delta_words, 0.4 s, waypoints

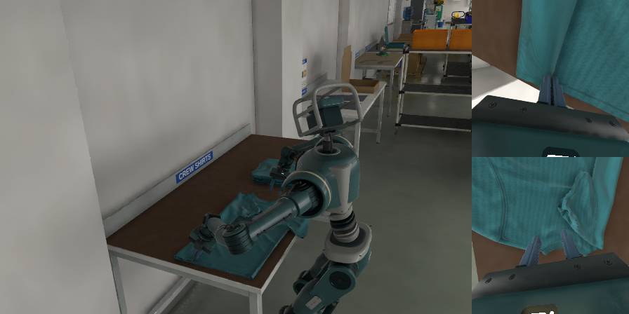R 159 922 1843, -33 94 -10, -94 -32 13, 40. L -217 1002 1424, -41 89 19, 80 45 -40, 2. Base. Camera 1829, -2 37 93, 100 5 0

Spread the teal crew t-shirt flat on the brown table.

L right 3 near 1 tipaway 2 tipleft 3 close 2 B500500500
